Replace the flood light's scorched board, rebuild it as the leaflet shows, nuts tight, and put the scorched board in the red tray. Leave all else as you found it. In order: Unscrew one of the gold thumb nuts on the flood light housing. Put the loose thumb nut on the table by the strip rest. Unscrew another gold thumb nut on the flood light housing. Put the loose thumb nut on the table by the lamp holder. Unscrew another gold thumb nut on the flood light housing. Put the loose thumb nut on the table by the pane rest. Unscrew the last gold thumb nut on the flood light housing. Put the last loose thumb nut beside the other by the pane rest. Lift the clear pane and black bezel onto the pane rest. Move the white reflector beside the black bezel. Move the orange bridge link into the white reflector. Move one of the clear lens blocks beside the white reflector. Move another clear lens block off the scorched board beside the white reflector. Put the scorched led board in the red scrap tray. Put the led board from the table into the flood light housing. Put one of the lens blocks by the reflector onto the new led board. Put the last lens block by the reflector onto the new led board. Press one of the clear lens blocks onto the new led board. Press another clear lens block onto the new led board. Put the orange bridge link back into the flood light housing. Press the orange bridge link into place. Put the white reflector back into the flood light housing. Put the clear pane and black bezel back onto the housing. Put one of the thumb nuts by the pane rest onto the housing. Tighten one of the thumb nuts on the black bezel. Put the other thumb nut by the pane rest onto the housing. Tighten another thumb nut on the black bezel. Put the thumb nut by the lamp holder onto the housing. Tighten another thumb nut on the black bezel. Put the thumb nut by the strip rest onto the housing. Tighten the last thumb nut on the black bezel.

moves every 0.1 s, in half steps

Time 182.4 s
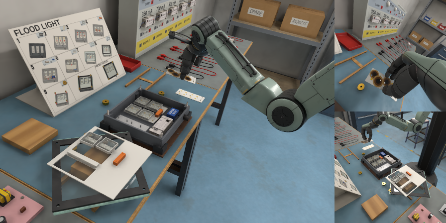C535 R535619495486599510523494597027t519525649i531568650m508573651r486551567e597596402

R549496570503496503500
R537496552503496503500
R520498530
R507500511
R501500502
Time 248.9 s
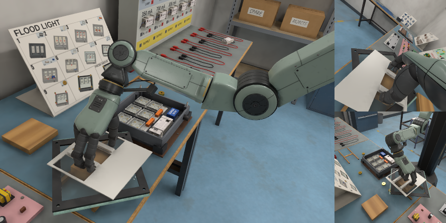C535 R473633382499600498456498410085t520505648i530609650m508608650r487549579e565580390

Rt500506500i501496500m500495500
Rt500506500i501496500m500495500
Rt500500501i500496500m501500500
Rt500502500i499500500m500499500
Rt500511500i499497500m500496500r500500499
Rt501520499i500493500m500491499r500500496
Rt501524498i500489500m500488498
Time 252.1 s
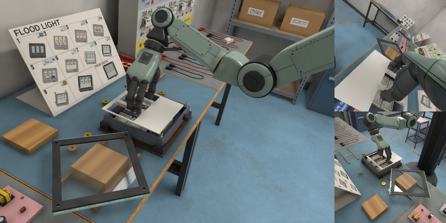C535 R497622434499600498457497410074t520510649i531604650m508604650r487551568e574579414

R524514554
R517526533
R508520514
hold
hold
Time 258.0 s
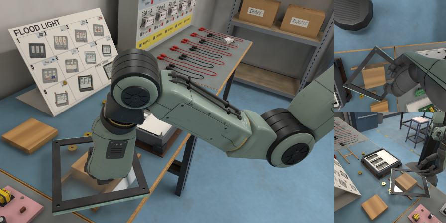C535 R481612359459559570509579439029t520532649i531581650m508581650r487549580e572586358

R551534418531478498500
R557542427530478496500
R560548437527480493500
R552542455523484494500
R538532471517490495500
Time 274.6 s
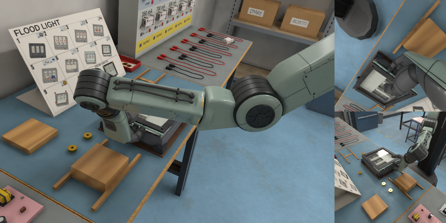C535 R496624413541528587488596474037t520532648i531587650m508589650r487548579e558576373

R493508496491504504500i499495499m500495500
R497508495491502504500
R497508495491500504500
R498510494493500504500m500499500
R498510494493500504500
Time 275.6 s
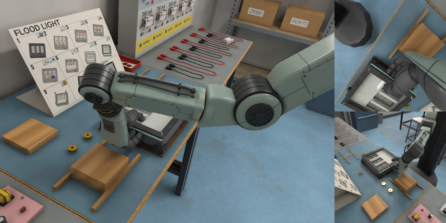C535 R495631411540543581481590461033t520532648i530584650m508584649r487548579e559577375

R497506490i500501500
R491496480498500501500m500499500
R487468474502500499500i501500500m500498500
R487442473504500499500i500498500m500498500
R490440476505500497500i500497500m500498500
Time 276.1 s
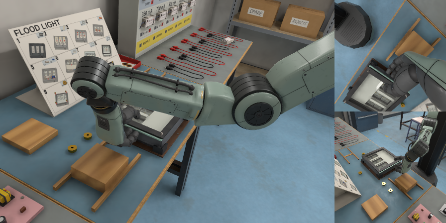C535 R492623405539543581481590461032t520532648i531583650m508582650r487548580e557575373

R492450484505500497500i500497500
R496472491
R499490496
hold
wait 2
Rt500495501i499506502m500495498
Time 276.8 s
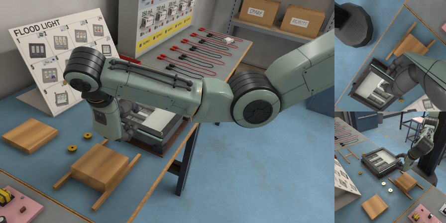C535 R491618403540541582482591463030t520532648i531581650m508581650r487548580e555573371

Rt499482503i496521503m498481484
Rt500467502i493534501m499473463
Rt501465498i494532497m501479449
Rt501474496i493521495m501492465
Rm501500481
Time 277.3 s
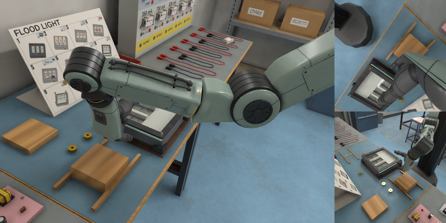C535 R491618403540541582482591463073t520492649i523618651m508552597r487548580e555573371

Rm500501493
hold
R498500501501502502500t500501500i499500500
R484502502500512516500t499505501i499496500
R468506502500524533500t500508501i500493500
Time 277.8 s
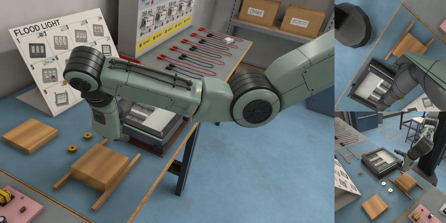C535 R490618403541543581476590464077t520489648i519618650m508553590r487548580e554573372

R459508502500530541500t500510501i500491500
R457510501500534546500t500510500i500491499
R456512499496536547500t500510500i500490500
R454512500494536547500t500510500i500490500
R454510500491538546500t500510500i500490500
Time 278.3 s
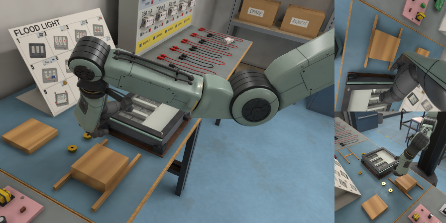C535 R478621403544562565433571479053t520505649i520602650m508553590r487548580e555574374

R456510497487538545500t500511500i500490500
R454510498486538543500t500510500i500490500
R454508498485538543500t500510500i500489500
R456506497482538542500t500510500i500495500
R457506495480538541500t499500500i500499500
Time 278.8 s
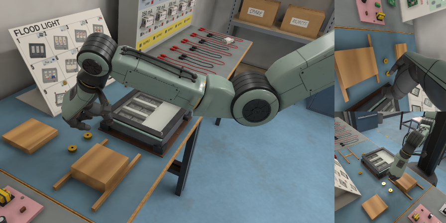C535 R465625401534585540407537502029t520522649i520587650m508552590r487548580e558576377

R455506495478538541500t500509499i501488498m500500498r500500499
R458506497477538539500t500500499i500498500m501500500r500500501
R460504498475540538500t500503500i499500500m500500501
R462504498472538536500t500506499i500496499m500500501r500500499
R470506497475532531500t502520496i503481495m500500497r500500497
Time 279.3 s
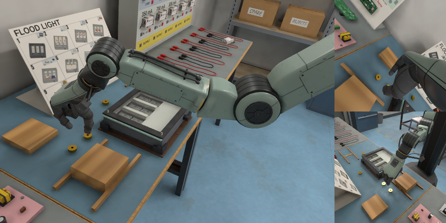C535 R452627399511599510406507533022t519527648i520582649m508552590r487548580e561579379

R479508497479524524500t500500501i500502500m499500500r499500500
R489504499489514513500t499494502m500500501r500500501
Rt499491502
Ri499504501
R500502500
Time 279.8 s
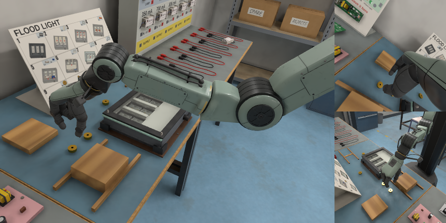C535 R449628398500600500410500544021t519528649i520584649m508552590r487548579e563580380

hold
R500502500
R500518500
R502540499
R502552499
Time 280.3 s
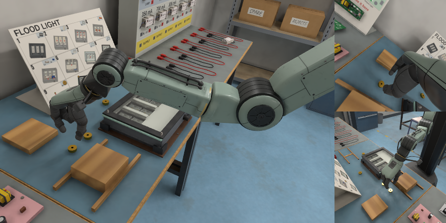C535 R449632398501600500410500544021t519528649i520585650m508552590r487548579e563581380

R502554499
R501546502
R501536502
R500526500
R502520499
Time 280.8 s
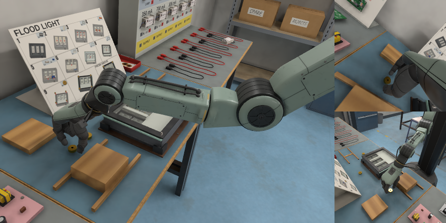C535 R449644398501600500410500544022t519528649i520585650m508552590r487548579e563581380

R502512499
hold
hold
Rt500503500i500498500
Rt500506500i500495500
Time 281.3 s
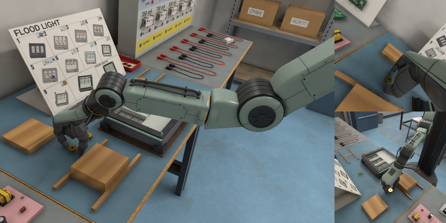C535 R449645398500600500410500544020t519529649i520584650m508552590r487548579e564581380

hold
Rt500505500i501494500
Rt500504500i501494500
Rt500504500i501494500
Rt500504500i501494500
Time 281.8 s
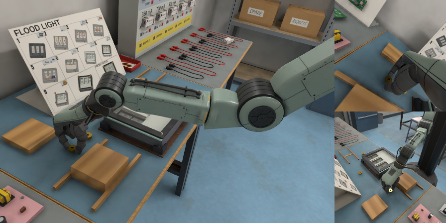C535 R449645398500600500410500544010t519536649i521578651m508552590r487548579e564581380

R500502500t500502499i500496499
Rt501507498i501491497m500500498r500500498
Rt501513496i502486495m500499496r500500496
Rt501515495i502485495
Rm500500496r500500497
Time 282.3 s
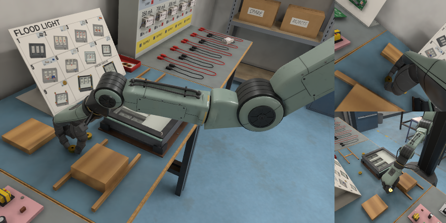C535 R449645398500600500410500544008t519537648i521576650m508552586r487548576e563581380

Rm500500496r500500497
Rt502514496m500500496r500500497
Rm500500496r500501497
R500498500m500500496r500501497
R500482500
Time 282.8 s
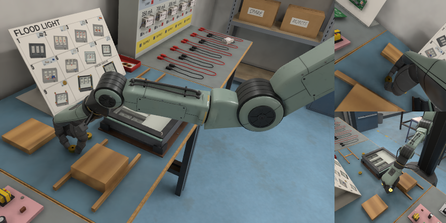C535 R449645398501600500410500544008t519537648i521576650m508552579r487549571e563581380

R500460500i502486496m500501497r500501497
R500432500
R502414501
R518412504m500501498r500502499
R539424506
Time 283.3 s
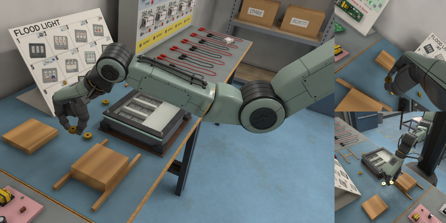C535 R452625399500600500410499544008t519537648i521576650m508554576r487552568e565582380

R567454509
R588482512
R599498515
R599502515
R599502515
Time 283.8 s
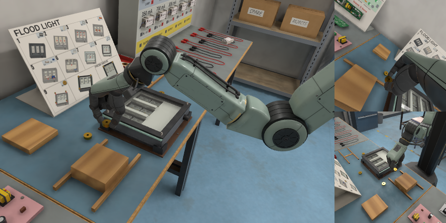C535 R473621402499600501410499544008t519537648i521576650m508554575r487552568e583594380

R599502515
R599502515
R601502515
R601500515
R597502514
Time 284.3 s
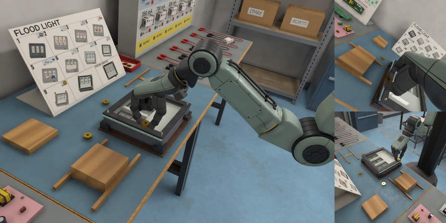C535 R503621406499600500410499544008t519537648i521576650m508554575r487552568e605602379

R578506513
R558510508
R532508504
hold
hold
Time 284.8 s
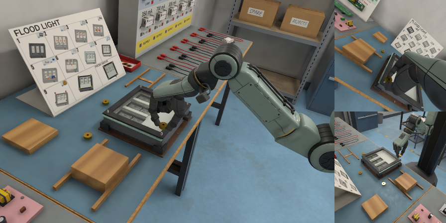C535 R514622407500600500410500544008t519537648i521576650m508554575r487552568e616605377

hold
R501514502
R501526502
R500524500
R500518500
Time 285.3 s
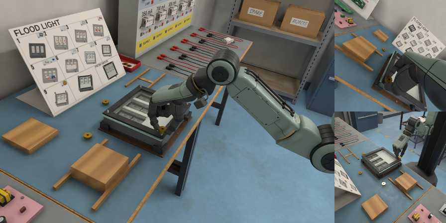C535 R514627407500600500410500544008t519537648i521576650m508554575r487552568e618605376

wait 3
R502500499t502511497i501489497
Rt501504499i501496499
Rt500499500i500501500
R500500500
Rt500499500
Rt500499500i500500499
Rt500499500
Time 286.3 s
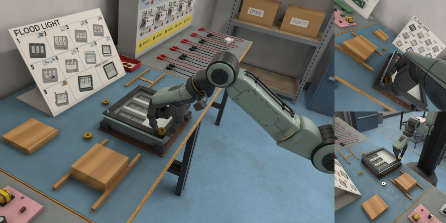C535 R514628407500600500410500544012t519535648i521578650m508554575r487552568e618605376

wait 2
Ri499500501
hold
R499500502
R492500517t500499500m500499503r500499503
R484500527m500499506r500498505
R481500507m500500502
R481500482m500500502
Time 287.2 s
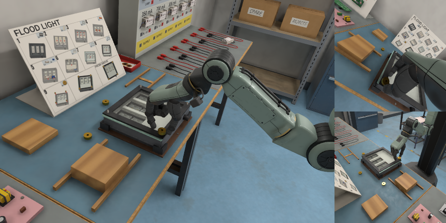C535 R512628410501600500410501544020t517527649i520579650m509553579r487550572e615605377

R474500472t502508499i500500499m500500502
R470500473t505511499
R489500474t506515499m500500501
R519500476t504515498
R540500487t501507498
